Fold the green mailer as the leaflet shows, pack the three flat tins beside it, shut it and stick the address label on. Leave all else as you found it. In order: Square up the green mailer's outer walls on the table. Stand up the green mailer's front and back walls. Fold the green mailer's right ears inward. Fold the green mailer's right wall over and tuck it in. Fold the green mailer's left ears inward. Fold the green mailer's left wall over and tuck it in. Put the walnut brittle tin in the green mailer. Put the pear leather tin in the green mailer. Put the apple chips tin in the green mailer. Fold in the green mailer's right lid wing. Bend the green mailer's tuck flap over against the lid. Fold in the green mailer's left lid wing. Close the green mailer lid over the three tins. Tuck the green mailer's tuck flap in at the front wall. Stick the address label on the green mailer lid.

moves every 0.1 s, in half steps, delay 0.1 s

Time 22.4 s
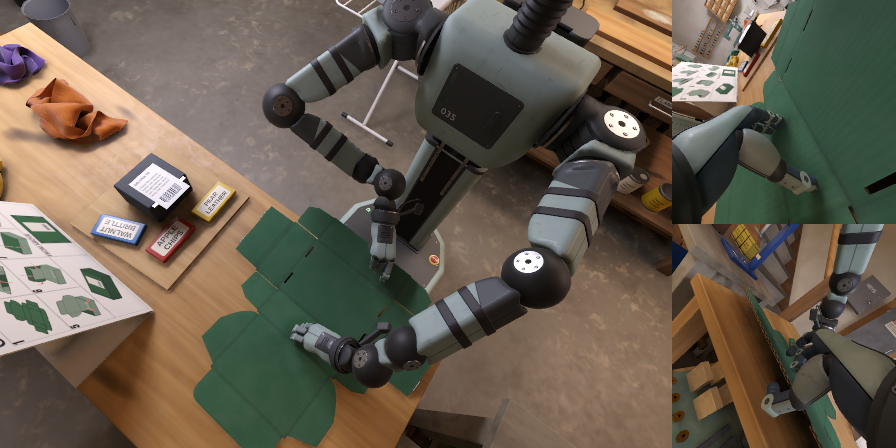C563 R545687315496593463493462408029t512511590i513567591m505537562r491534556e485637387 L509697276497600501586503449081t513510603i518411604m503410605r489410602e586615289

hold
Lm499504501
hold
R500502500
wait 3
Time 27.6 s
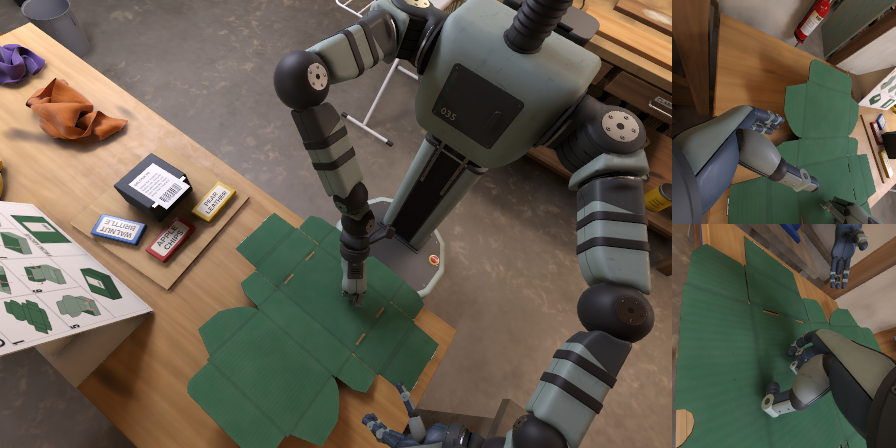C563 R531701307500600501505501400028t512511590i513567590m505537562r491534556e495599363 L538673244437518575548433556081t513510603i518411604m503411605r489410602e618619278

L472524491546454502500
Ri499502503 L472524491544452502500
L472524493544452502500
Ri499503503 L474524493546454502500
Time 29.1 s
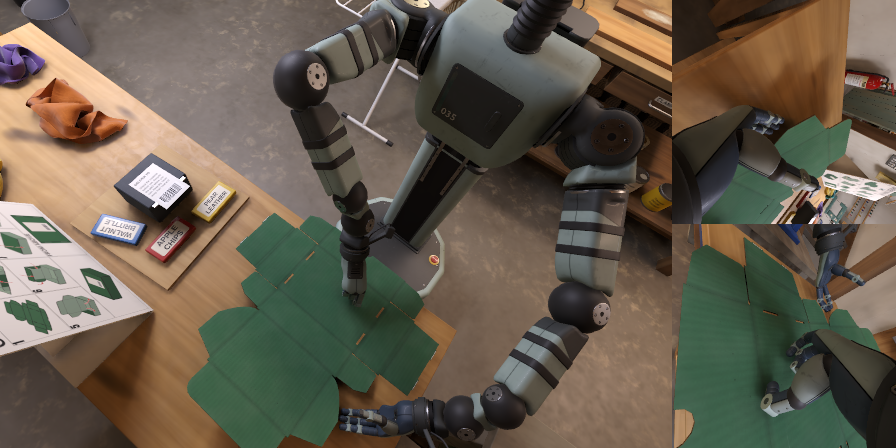C563 R531701307500600501506501400028t513511591i513567591m505537562r491534556e495599364 L525682239403482516521405523081t513510603i518411604m503411605r489410602e623641285

Rt501499500
Rt502500500
Ri499507503
hold
L488500509
R500514504t502499500 L465498528
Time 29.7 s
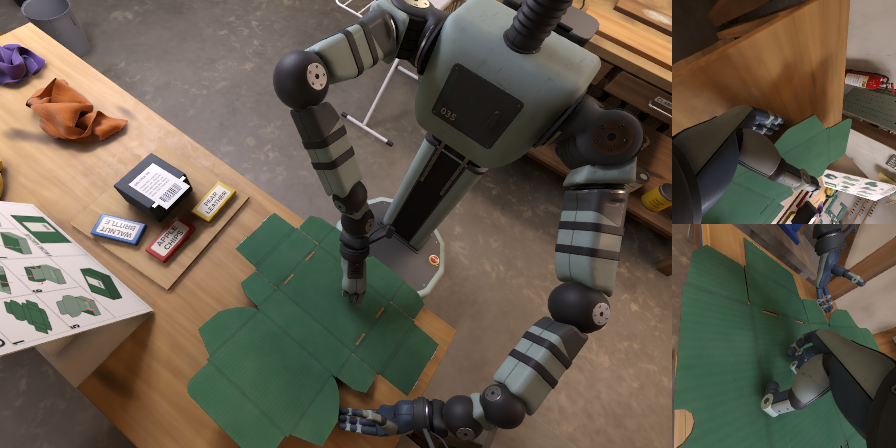C563 R531701307500600500506500400028t513511591i513567591m505537562r491534556e495599364 L525682239403482516521405523081t513510603i518411604m503411605r489410602e623641285

Ri498508503 L450498542
L450498542
L462496546492504502500
L483490553478512505500
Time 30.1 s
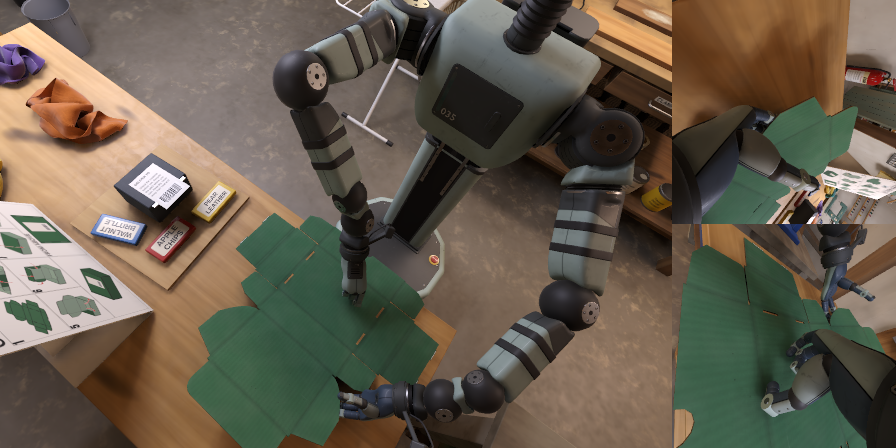C563 R531701307501600500506500400028t513511590i513567591m505537562r491534556e494599364 L515681248403482518522406524081t513510603i518411604m503411605r489410602e621644287

Ri498509503 L503486552466518508500
Rt502499500 L514488545457522510500
L516496539455526510500e524506503
Ri498510503 L518502535455526510500
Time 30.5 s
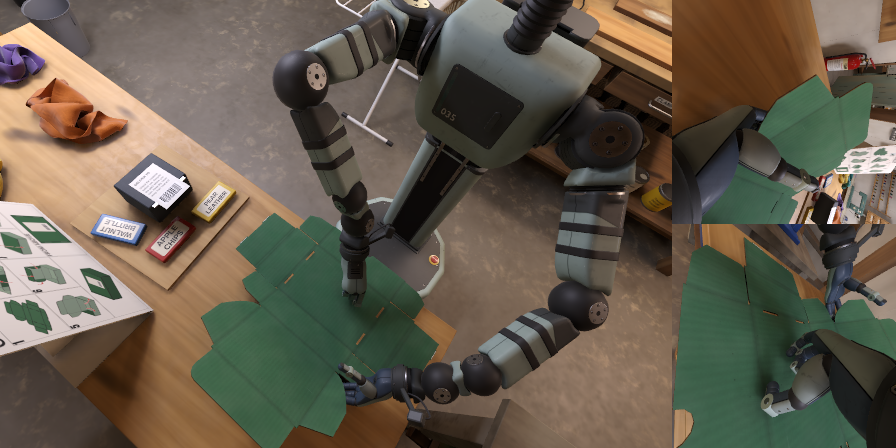C563 R531701307501600500506500400028t513511590i513566591m505537562r491534556e494599364 L516678257409484537534418547081t513510603i518410604m503411605r491411602e627645287

L520504531455524510500r498499500
L523504529455524510500
Ri498511503 L525506527455524510500i500502501
L525508525455524510500r498499499
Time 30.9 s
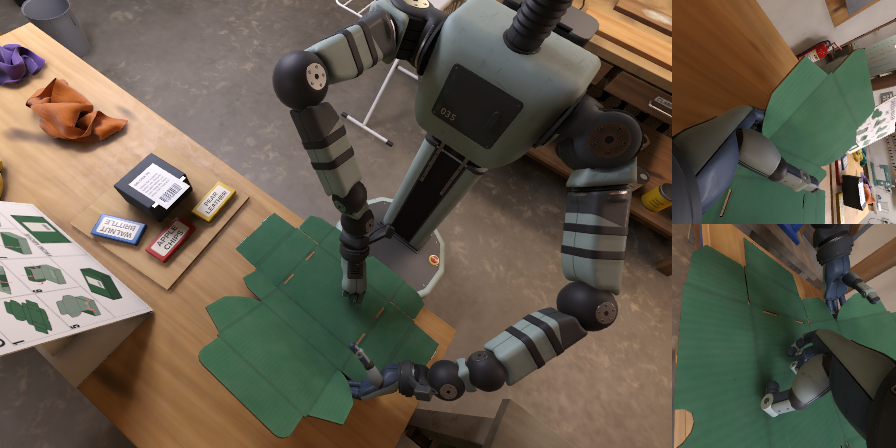C563 R531701307501600500506500400028t513511590i513567591m505537562r491534556e494599364 L520678263418493557549441564081t513510603i518410604m503411605r490410602e631644286

L525512525455526510500
L525514523455526510500i499502501
Ri498511503 L525518521455524510500
L523522519457524510500
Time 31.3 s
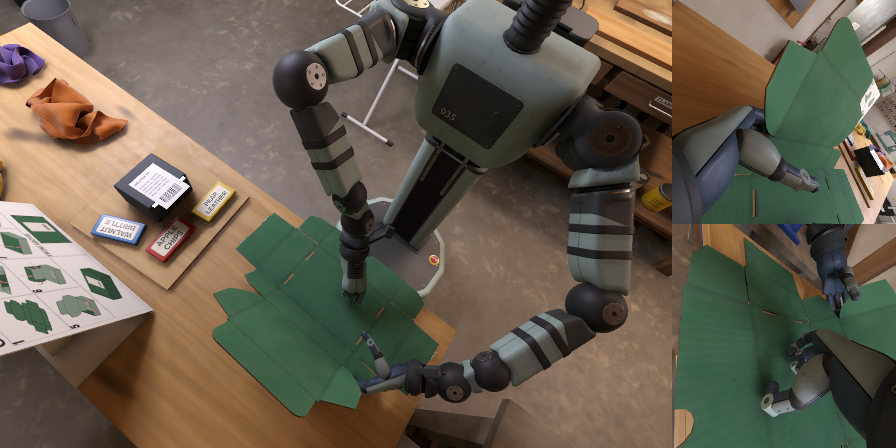C563 R531701307501600500506500400028t513511590i513567591m505537562r491534556e494599364 L525679267428507569563465569081t513510603i518410604m503411605r489410602e633642285

Ri498512503 L521522517455524510500
L519522517455524510500i500503501
L517516513455524512500r500500501
L516514509453526510500r501501501
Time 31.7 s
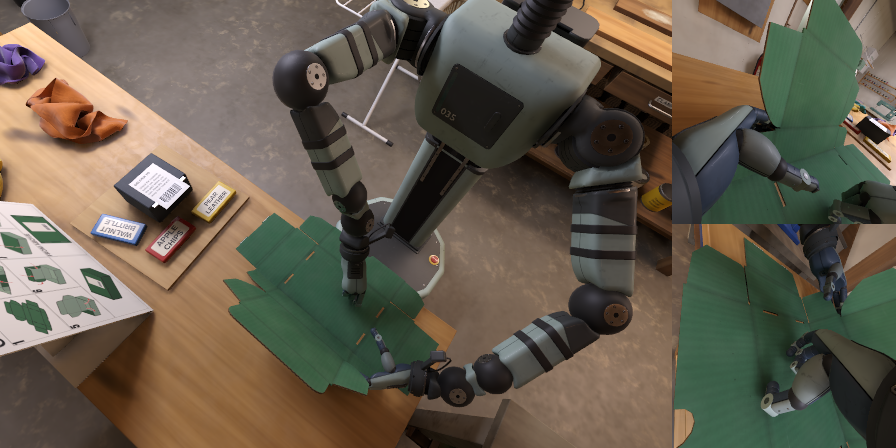C563 R531701307501600500506500400028t513511590i513567591m505537562r491534556e494599364 L530684271441528575578496563081t513510603i517411604m503411605r488409602e633640284

L512512505453526510500
L512512505453526510500i500501500
Ri498512503 L512512507453526512500
L512510507453526512500
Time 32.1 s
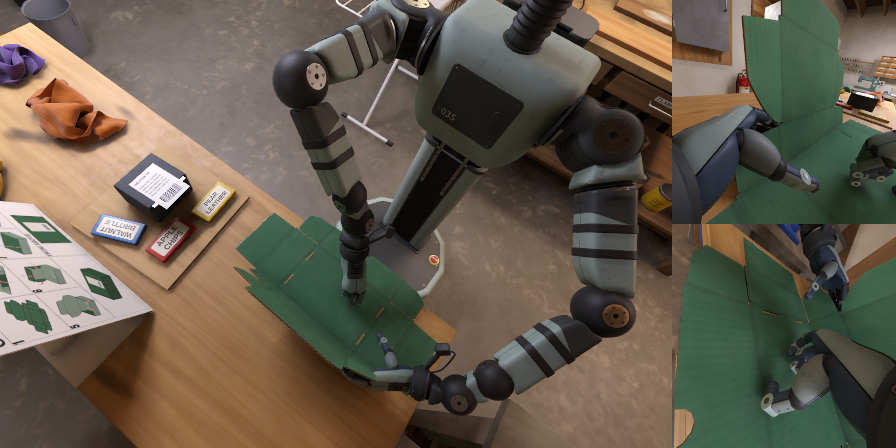C563 R531701307501600500506500400028t513511590i513568591m505537562r491534556e494599364 L532687271451549572587521545081t513510603i517413605m503411605r489410602e630636282

L512512507455524510500
L512518507460522508500i501499500
L510524506470518506500i501498499
R500514504 L506528504484510503500
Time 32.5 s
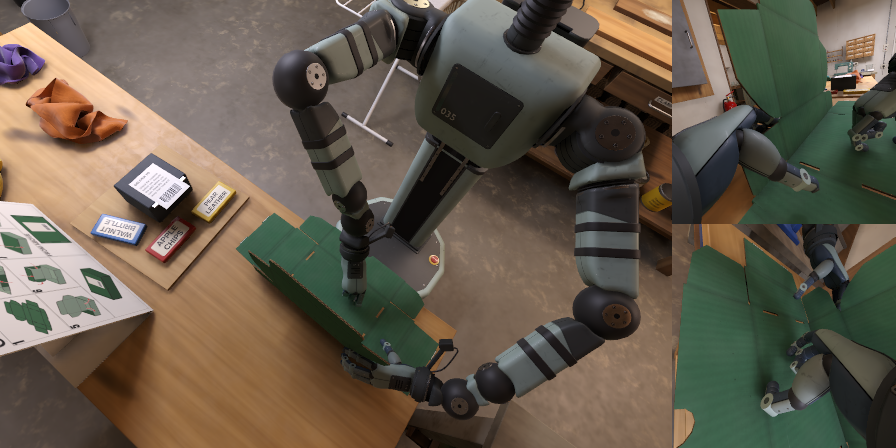C563 R531701307501600500506500400029t513511590i513568591m505537562r491534556e494599364 L534691271457565562590537523081t513510603i517411604m503411605r489410602e628633281

L504526504
hold
Ri498511503 Lt499501500
Lt498501500
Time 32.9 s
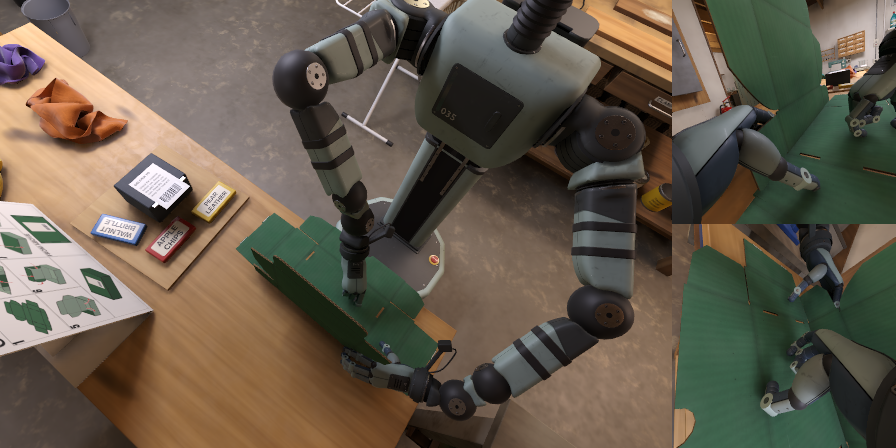C563 R531701307501600500506500400029t514511590i513568591m505537562r491534556e494599364 L534693271458567561590538521081t514509603i517411604m503411605r489410602e627634282

hold
R502510504i498510503 Lt497502499
R507492510t501498500e498498502 L504512506
R517470517502502502500t500499500 Li501499499
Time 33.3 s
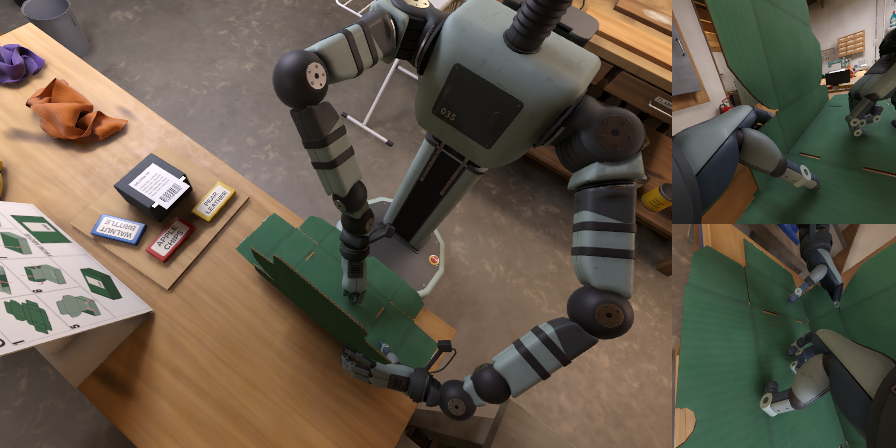C563 R532700308500600500506500400030t514511591i513570592m505537562r491534556e494599364 L534693271458567561590538521081t515509604i517412604m503411605r489410602e627634282

R541464524492508502500t499500500 L504512506t495503498
R568468531484512501500i501493498 Lt492502499i501498499
R584482536480516501500t499501500i502490498
R586490534478516501500i501491498 Lt493502499
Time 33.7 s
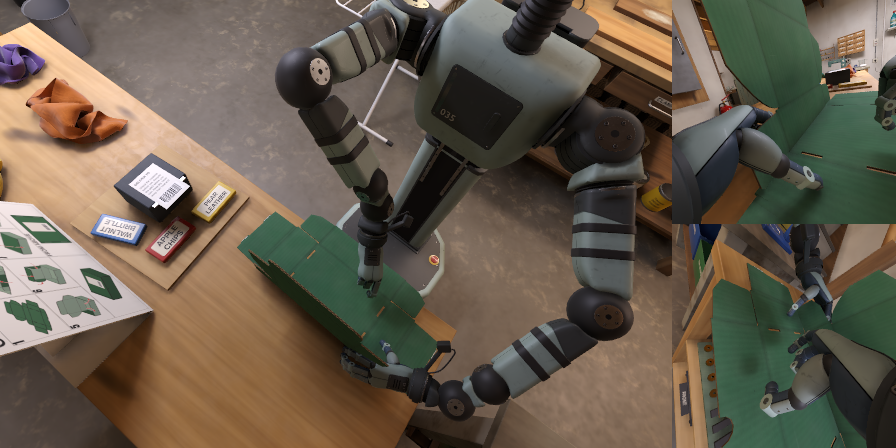C563 R544694314499600491497491400031t514510591i512572593m505537562r491534556e499598360 L534693271458567562590537521081t518510603i518412605m503411605r489410602e627634282

R577494530480514501500 Lt490502498i501497499
R561494523482512501500i500498499 L504510504t489502497
R535494514488508499500 Lt489502498i501497498
Lt485501498i501499499
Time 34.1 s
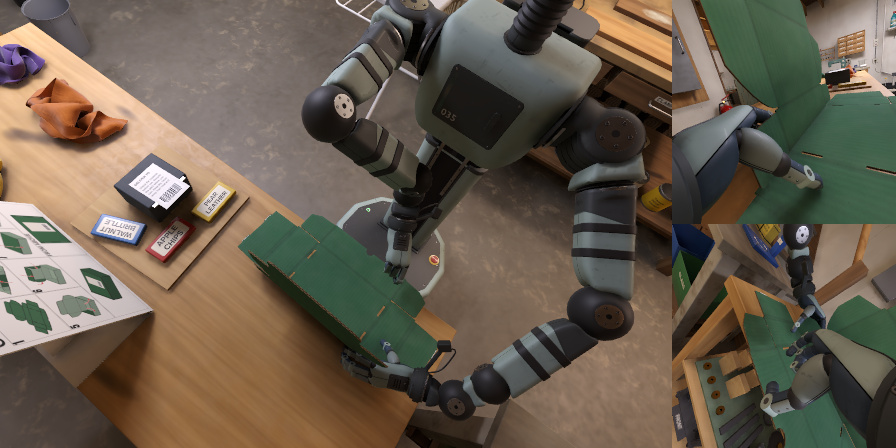C563 R556693318498598480490480403029t513511591i513568592m505537562r491534556e507606354 L535693271458566562590537521081t518510603i518410604m503411605r489410602e627634282

R500500502 Lt487501498
Lt486501498
R500502502 Li501499499
R500516506490502503500 Li501499499
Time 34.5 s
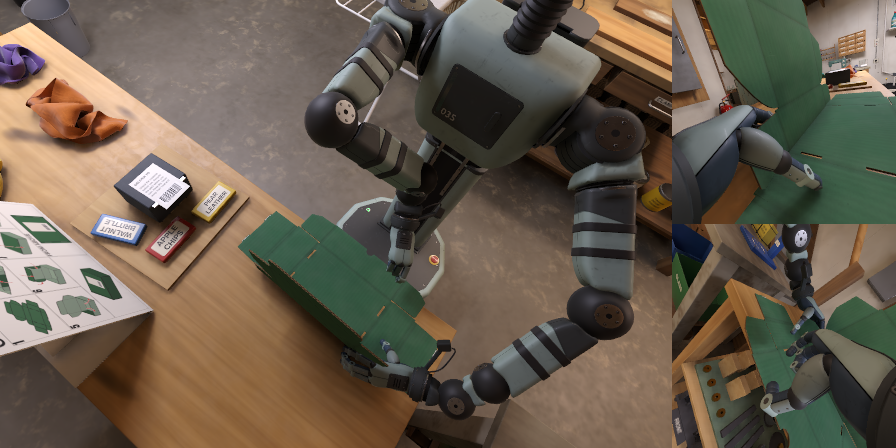C563 R557693318498598479489479403029t513511591i513567591m505537562r491534556e508609353 L534693272458566562590537522081t517510603i518411604m503411605r489410602e627634282

R502534508478504505500 Lt488501498i501499499
R502542508472506505500 Lt489501498i501498499
R496540506470506504500 Lt490501498
R490528496476502503500 Lt491501498i501497498
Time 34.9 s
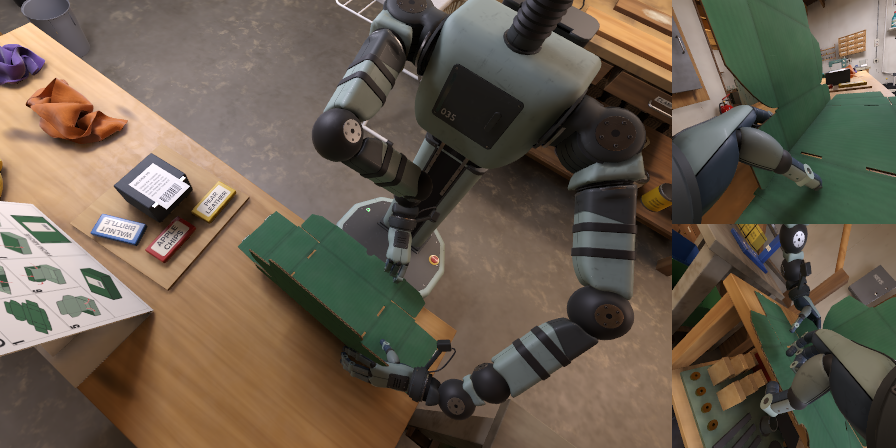C563 R556701318493592462486461409029t513511591i513567591m505537562r491534556e514619352 L534693272458566562590537522081t517510603i518411604m503411605r489410602e627634282

R483510481486500501500 Lt492502498i501497498
R477500473492500502500 Lt492502498i501497498
R477498475494502502500 Li501497498
R483482483508504498500 Lt492502498
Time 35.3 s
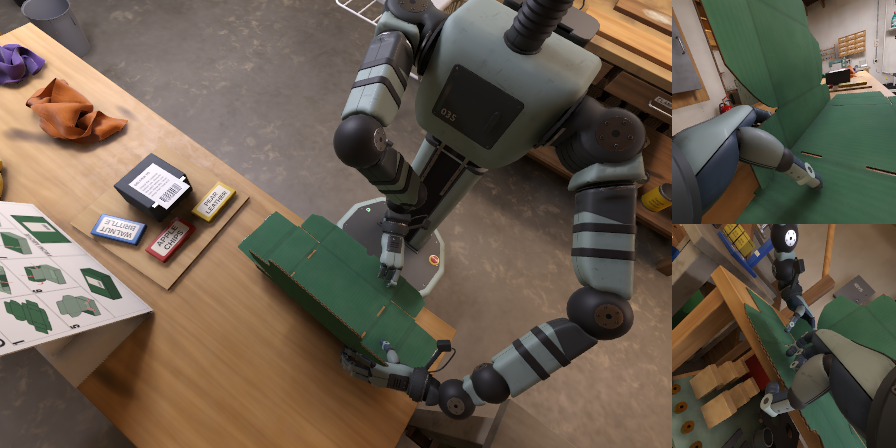C563 R552702313492589455486454412029t513511591i513567591m505537562r491534556e522614348 L534694272458566562590537522081t518510603i518410604m503411605r489410602e627634282

R489460489522508495500 Li500497498
R485446487526512495500 Li500497498
R479446479526514495500
R472450469520512495500t498502499 Li501497498
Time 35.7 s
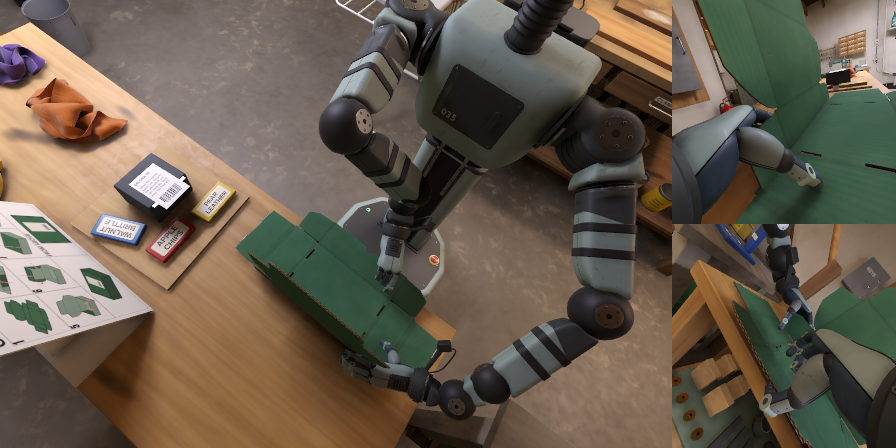C563 R550695311493595469479468408030t514509591i513567591m505537562r491534556e514609350 L535693271458566562590537522081t519509603i517410604m503411605r489410602e627634282

R466456458512512497500e473458515 Li502497498
R460468452508510498500 Li502497498
R458482452508506498500t498503498 Lt492504498i502497498
R458496452508502496500t499504498 Lt493503498i502497498
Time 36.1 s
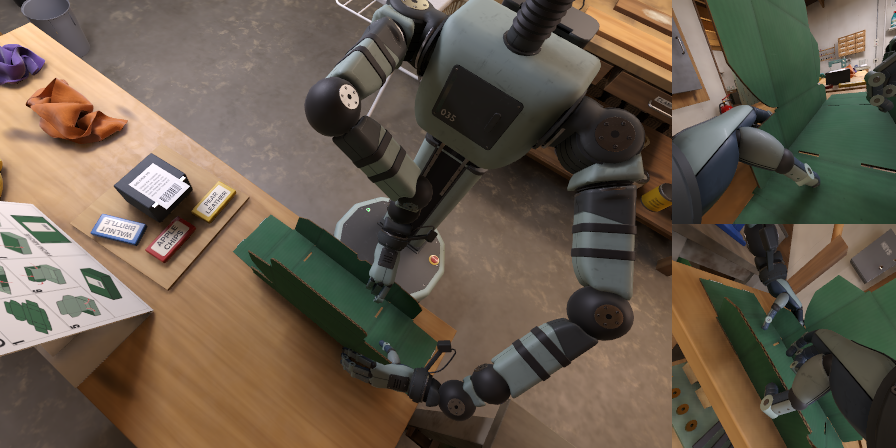C563 R542688302493598479472478407030t513510591i513567591m505537562r491534556e507600354 L535693271458566562590537521081t517508603i518409603m503411605r489410602e627635282

R460510456508500496500 Lt493502499
R468516464506500498500 Lt493501499
R475516473 Lt493500500
R485510485 Li501498498
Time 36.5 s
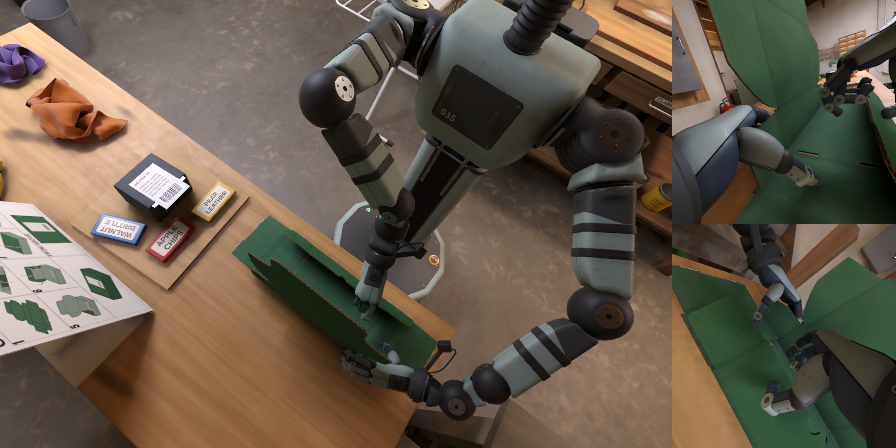C563 R536691295495598484471483406028t513512590i513567591m505537562r491534556e505599355 L535694271458566562590537521081t517507603i518409603m503411605r489410602e627635282

R494502496500500500500 Lt493500499
R505490512498500502500 Lt495500499i501498499
R519480527496500502500 Lt494500499
R530480540494500502500t499500500 Lt497500499
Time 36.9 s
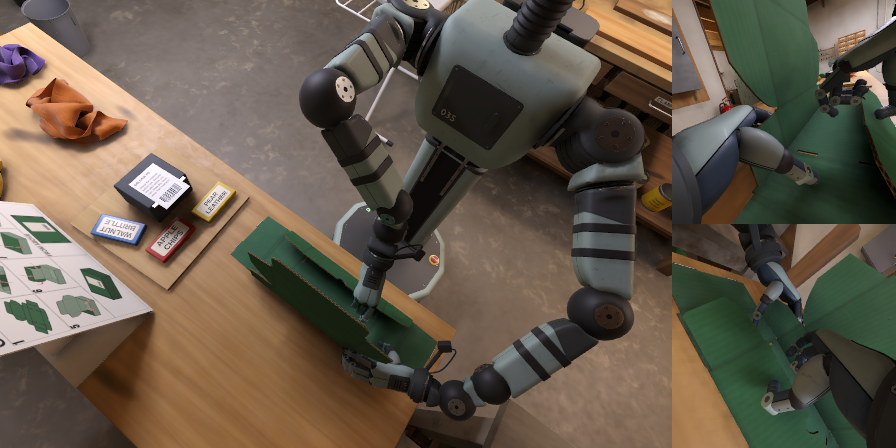C563 R536690295494598483471482406027t513513590i513567591m505537562r491534556e505599355 L535694271458566562590537521081t517506603i518409603m503411605r489410602e627634282

R534486546492500502500t499499500e506510492 Lt493500499i501499499
R534494544492498502500e508516492 Lt493500500i501499499
R530502538494498502500t500499500e512522491 Lt495500500
R528508533496496502500t500499500 Lt493499500i501499499
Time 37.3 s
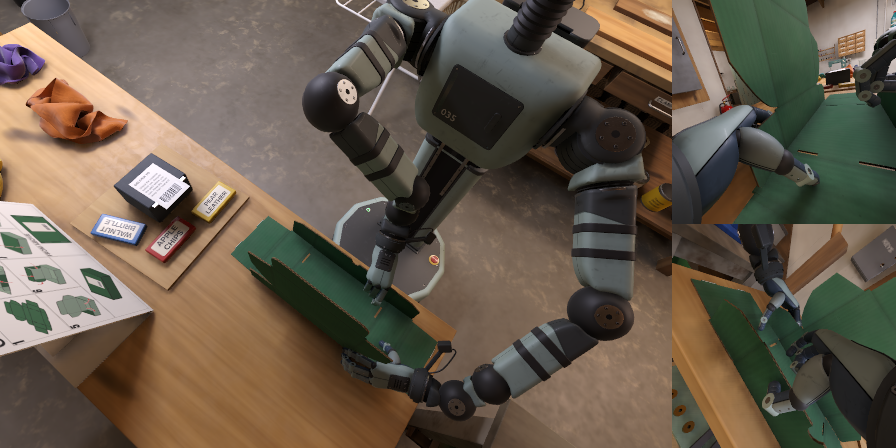C563 R543688303493597478472477407027t512512590i513567591m505537562r491534556e507600354 L535694271458566562590537521081t517506603i518409603m503411605r489410602e627634282

R526512531496496502500t501499500 Lt495500499i501499499
R515508521 Lt494500499i501499499
R507504510 Lt497500499i501499499
Lt493500500i501499499
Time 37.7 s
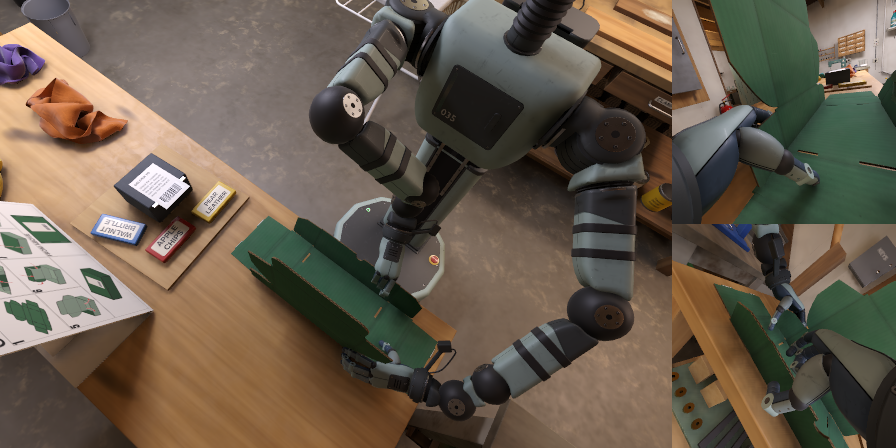C563 R547690308493597476474474407028t513512590i513567591m505537562r491534556e510605352 L535694271458567562590537521081t517506603i518409603m503411605r489410602e627634282

R500498504 Li501499499
Lt494500500
Lt493500499
R500492502t500497501i500502500 Lt495500499
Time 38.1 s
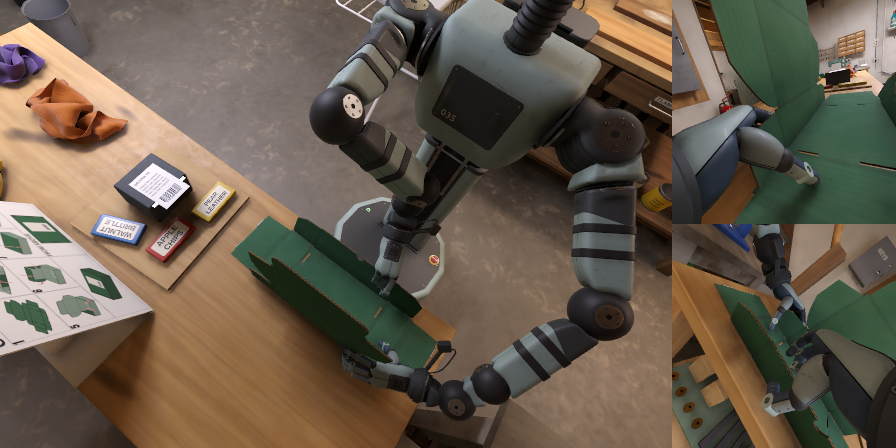C563 R547689308493597476474475407028t513512590i513567591m505537562r491534556e510605352 L535694271458567562590537521081t517506603i518409604m503411605r489410602e627634282

R498462504t500494504i500506504 Lt494500499
R488436509502500496500t500491508i500506507 L502510506t497500499
R453442522507500488500t500489511i500511511e419448560 Lt493500499
R416464532511500481500t500490510i500510510e373460606 Lt493500500i500499499
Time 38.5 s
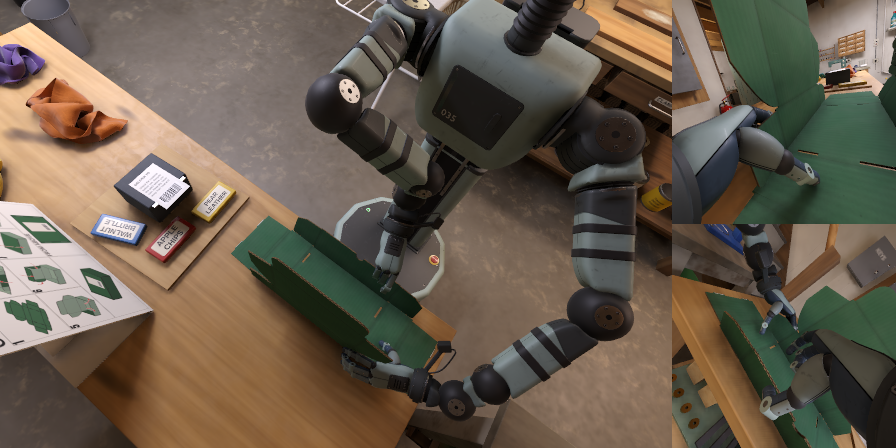C563 R543680310496597478473477406041t513503598i513575599m505537562r491534556e503597357 L535694271458566562590538521081t518506603i518409604m503411605r489410602e627635282

R394480537513500475500t500489506i500511506e363474641 Lt496500500i500499499
R390490536515498473500t501492502i500508501e384490652 Lt493500500i500499499
R390492536515498471500t500495500i500505499e410502652 Lt493499500i500498498
R392492537513498471500t500497499
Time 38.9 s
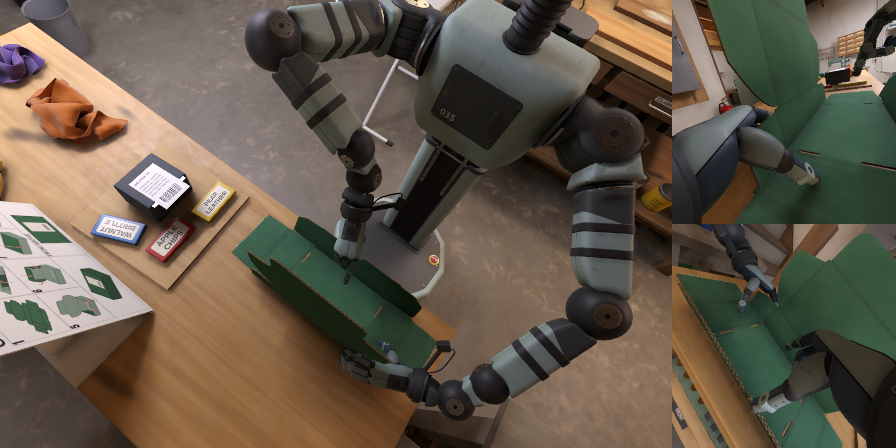C563 R521677317515598488471493405058t513492604i513588604m505537562r491534556e478594387 L534694271458567562590537521081t518507603i518410604m503411605r489410602e627634282

R392494537513500473500
R392496535513500473500 Lt493500499
R390496534515500473500t500499500
R392496537515498473500 Lt493500499
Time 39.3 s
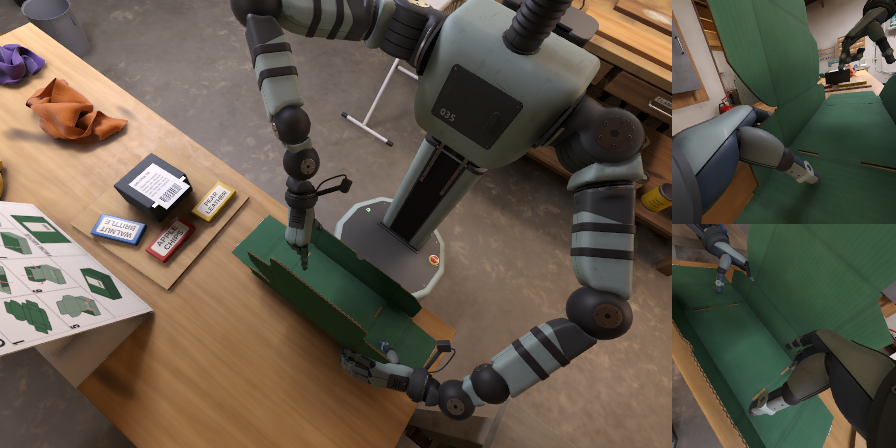C563 R502676324532595496471506405060t513490603i513589603m505537562r491534556e473594405 L534694271458567562590537521081t518506603i517409604m503411605r489410602e627634282

R394494537515498473500
R394496531513500473500e497512510 Li501498498
R402504507513500479500e499516474
R417514480511500483500 Lt496500499i502498498
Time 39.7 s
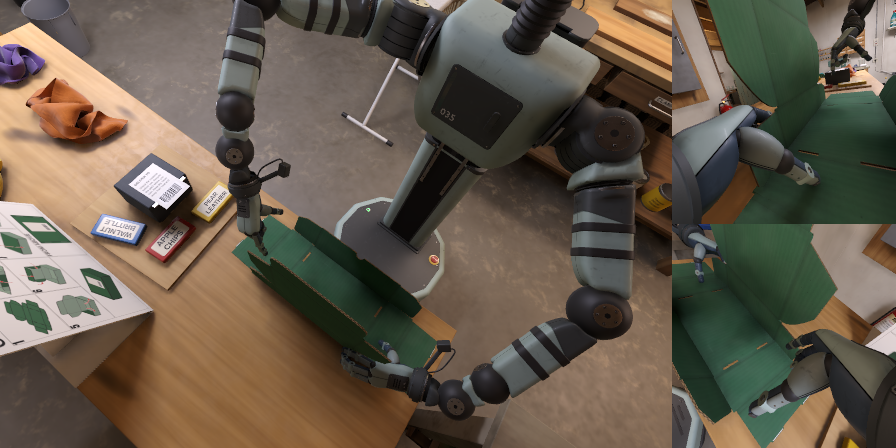C563 R479675330549587506474521406061t513490603i513589603m505537562r491534556e472595413 L534694271458567562590537521081t518506603i517409604m503411605r489410602e627634282

R450528451 Lt494500499
R485542445 Lt493499500
R525544473
R554536507500498504500
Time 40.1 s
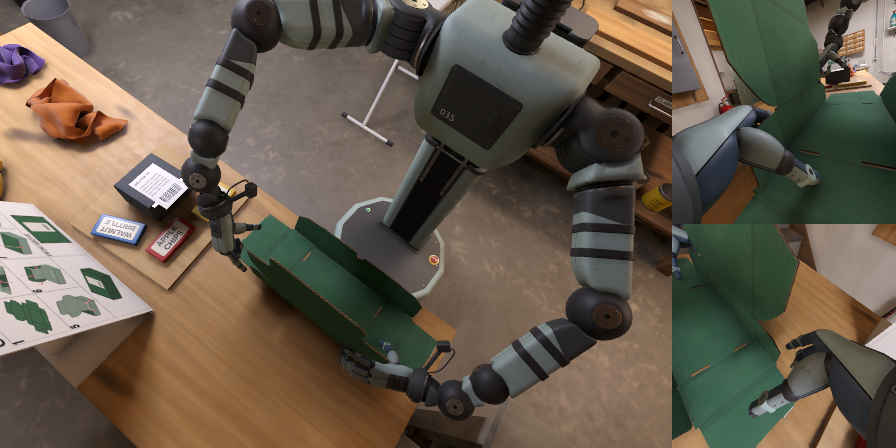C563 R471682321554583510476526407061t513490603i513589603m505537562r491534556e473601399 L534694271458567562590537521081t519507603i518409604m503411605r489410602e627634282

R573518530503494516500
R582504532507490528500
R592498511508486540500
R591498485506486544500i501499501e519468447 Li500498498
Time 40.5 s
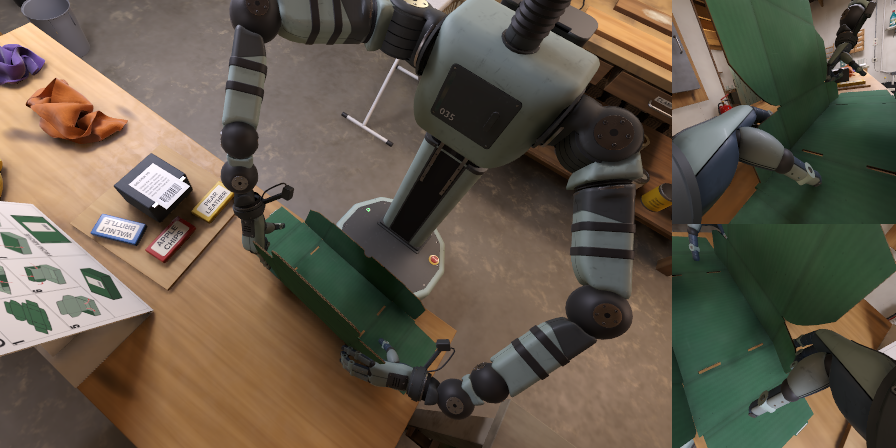C563 R488686326537592515477525406061t513490603i512590603m505536562r491534556e473597400 L534694272459567562591537521081t518508603i519410604m503411605r489410602e627634282

R578504458496486544500e521488435
R561508443484488537500i503499501e523502433
R543510442483492521500i505500500e519512447 Li499498499
R525508447484494509500 Lt494495501i499499500
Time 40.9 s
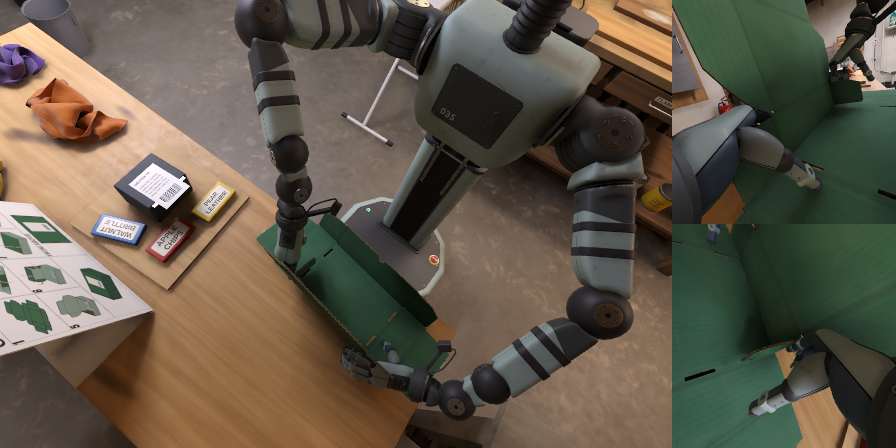C563 R498688318511599510476513404058t513490603i509584605m505537562r491534556e477595389 L535694271459567562591536521081t518512602i518411604m503411605r489410602e627634282

R515502451488494501500i507505499 Lt492494501
R506500470494496500500i508504499 Lt492494501i500499500
R506494508504496496500i509503500 Li500501500
R504490544512498493500
